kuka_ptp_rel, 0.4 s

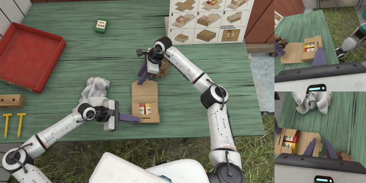R joints 74 22 -67 54 -88 87 -45, 584 -110 46, -9 41 -91, 95 -24 -20, 40. L joints 77 40 -95 105 -61 44 -59, 381 -35 59, -18 -75 -63, -97 25 -1, 0. Torso joints 294. Base. Camera 121 32 1144, 34 -9 -94, -27 -96 0

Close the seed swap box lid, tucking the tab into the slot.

R: PTP_REL {A1 -0.59, A2 0.60, A3 -0.09, A4 0.65, A5 -0.12, A6 -0.47, A7 -0.18}
